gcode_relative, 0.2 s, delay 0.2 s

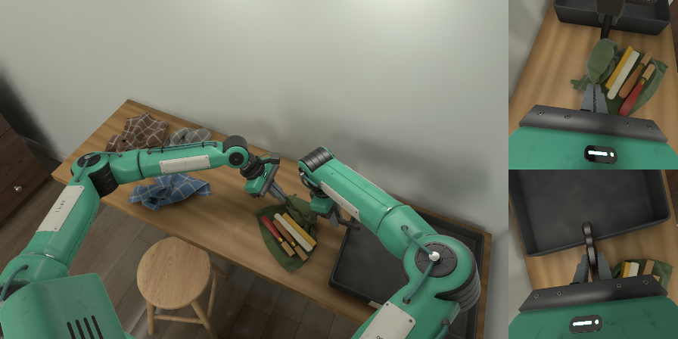R 654 -190 66, -3 -42 -91, -100 7 0, 18. L 662 -23 50, 7 -68 -73, -100 -2 -8, 2. Base. Camera 133 -191 927, 53 26 -80, 44 -90 0

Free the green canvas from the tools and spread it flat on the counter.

T1 G91 G1 X0.0 Y0.0 Z0.0 A0.0 B0.0 C0.0 S0.2
T2 G91 G1 X0.0 Y1.0 Z0.0 A0.0 B0.0 C0.0 S0.0
